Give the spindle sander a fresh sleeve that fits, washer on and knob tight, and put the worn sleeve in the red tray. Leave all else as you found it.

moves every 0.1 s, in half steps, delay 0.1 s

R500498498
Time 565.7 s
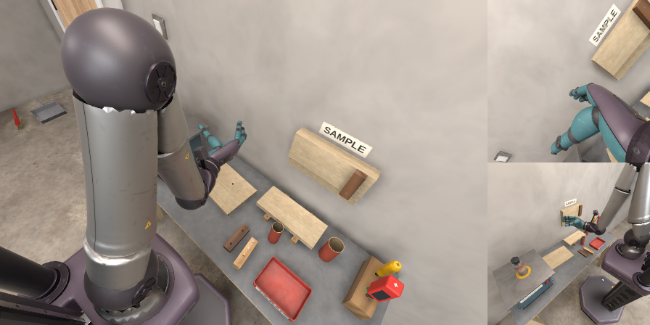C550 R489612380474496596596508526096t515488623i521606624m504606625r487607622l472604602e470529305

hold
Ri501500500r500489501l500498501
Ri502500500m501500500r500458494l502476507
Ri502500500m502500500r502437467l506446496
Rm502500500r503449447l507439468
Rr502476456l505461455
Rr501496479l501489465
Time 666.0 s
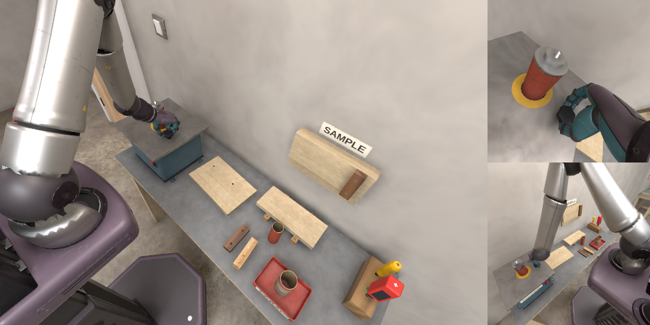C550 R431660423500600500567500574032t515524624i524571625m506571625r491541558l479540553e432528368

R500422498500484500500r499501499l500501498
R498398500500470500500
R496376504500458500500
R491368513500450500500r500502499
R482370529500446500500
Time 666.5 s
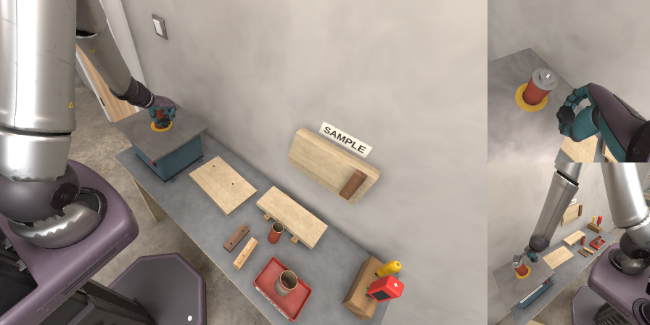C550 R430642423500600500553500585032t515524624i524571625m506571625r490542556l478542551e430517356

R471382548500444500500e526468428
R456414573500446500500e555500475
R447450587500448500500
R451488579500458500500
R461512558502468500500
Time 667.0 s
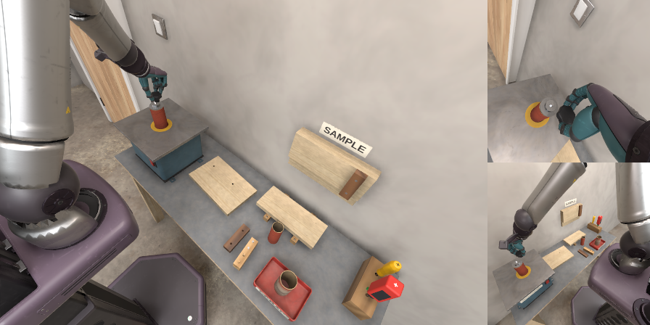C550 R422623436500600500518500598032t515524624i524571625m506571625r490543556l478542551e436511344

R478524529
R489526511
R496520500500498502500
hold
hold
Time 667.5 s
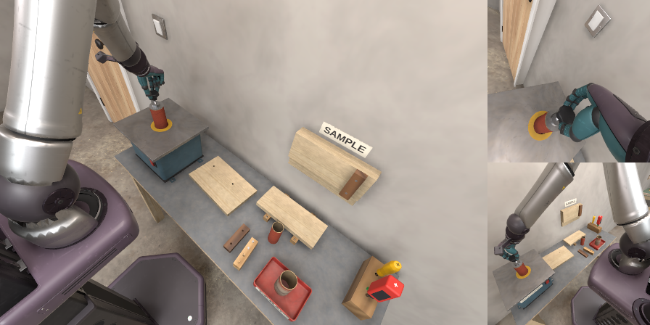C550 R418628442500600500507500600032t515524624i524571625m506571625r490543556l478542551e440517351

hold
R502498496
hold
R502500496
R500502496502498498500
R500506494
R500508494
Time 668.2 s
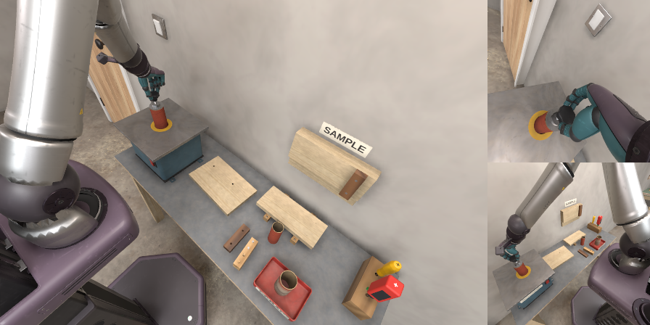C550 R418628442500600500507500600032t515524624i524571625m506571625r490543556l478542551e440517352

R500510496
R500510498
R500510498
hold
hold
